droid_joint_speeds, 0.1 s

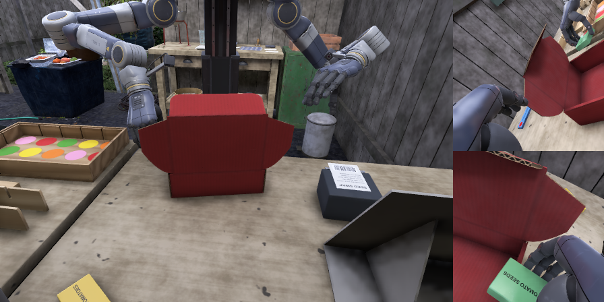R joints 68 77 -106 114 55 -49 66, 445 -169 121, -11 35 -93, 99 -2 -13, 49, tips 15 15 124, 21 79 125, 4 77 125, -13 75 122, -28 74 109. L joints 90 49 -73 108 98 -71 -58, 436 248 216, 34 -27 -90, -43 81 -40, 96, tips 15 13 123, 21 -106 124, 4 -107 126, -13 -107 121, -28 -104 102. Torso joints 587. Base. Camera 1078 -40 445, -87 6 -49, 5 100 2

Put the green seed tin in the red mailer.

[-0.70, -0.39, 0.04, 0.19, -0.99, -0.53, 0.69, 0.65, 0.000, 0.000, 0.000, 0.000, 0.000, 0.000, 0.000, 0.000, 0.000, 0.000, 0.000, 0.000, 0.000, 0.000, 0.000, 0.00, 0.00, 0.00, 0.00, 0.00, 0.00, 0.00, 0.00, 0.000, 0.000, 0.000, 0.000, 0.000, 0.000, 0.000, 0.000, 0.000, 0.000, 0.000, 0.000, 0.000, 0.000, 0.000, 0.000, 0.000, 0.000, 0.00]
